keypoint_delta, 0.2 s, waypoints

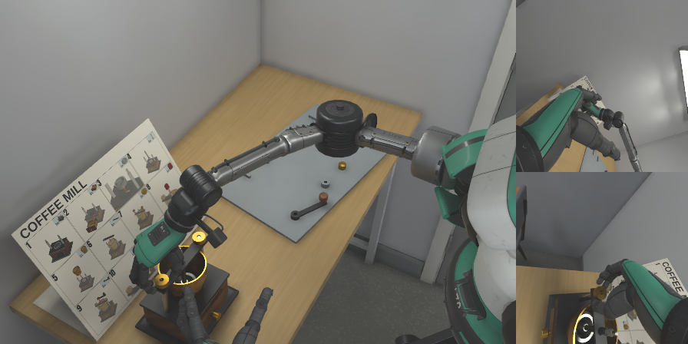R -184 904 652, 0 100 1, -87 0 -49, 30, tips 14 24 124, 24 69 125, 6 69 125, -9 40 61, -21 40 55. L -44 700 479, 6 -17 98, 99 -12 -8, 96, tips 15 12 123, 21 -106 124, 4 -106 125, -13 -107 122, -28 -104 102. Base. Camera 1096, 0 69 73, 100 0 0

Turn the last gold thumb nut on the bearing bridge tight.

R499500501489501519511501480t501500500i500499500m500500500r500501503l501498503 L500500500 B500500500
